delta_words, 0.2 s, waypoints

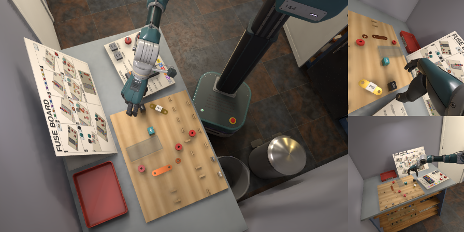R -55 945 355, -1 100 -2, -40 -3 -92, 76, tips 15 2 125, 24 92 125, 6 92 125, -10 40 66, -21 39 59. Base. Camera 1045, 8 95 31, 100 -8 0

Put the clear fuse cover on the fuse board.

R right 8 near 36 ccw 9 open 1t500499500i500500500m500500500r501500500l500500500 B500500500
